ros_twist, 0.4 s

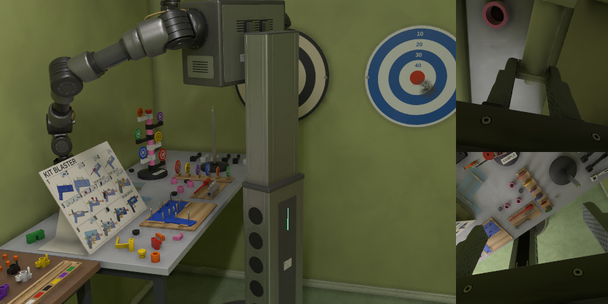R 591 -227 641, 0 0 -100, 0 -100 0, 110. L 490 441 79, 0 0 -100, -92 -38 0, 33. Base. Camera -1153 1409 716, 64 -73 -25, -75 -66 -3

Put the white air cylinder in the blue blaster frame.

right_twist: {linear: {x: 0.000, y: 0.000, z: 0.000}, angular: {x: 0.00, y: 0.00, z: 0.00}}
right_gripper: {position: 0.110}
left_twist: {linear: {x: 0.054, y: -0.061, z: 0.032}, angular: {x: 0.01, y: -0.01, z: 0.00}}
left_gripper: {position: 0.023}
cmd_vel: {linear: {x: 0.000, y: 0.000}, angular: {z: 0.000}}
